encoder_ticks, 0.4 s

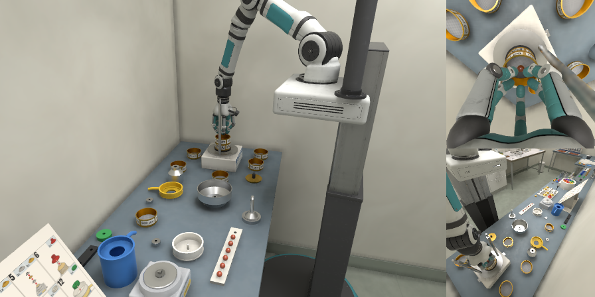R joints 26 55 104 0 21 -35, 508 -215 183, 0 0 -100, 99 15 0, 27, tips 0 -21 147, 20 -6 147, 13 17 147, -13 18 147, -20 -6 147. Torso joints 918. Base. Camera -49 1170 749, 34 -85 -41, -93 -38 1
2341,2672,3229,2047,2290,1655,27,0,-21,147,20,-6,147,13,17,147,-13,18,147,-20,-6,147,918,0,0,2048

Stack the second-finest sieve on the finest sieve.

2344,2669,3237,2047,2286,1658,39,0,-29,147,27,-9,147,17,24,147,-18,24,147,-27,-9,147,918,0,0,2048
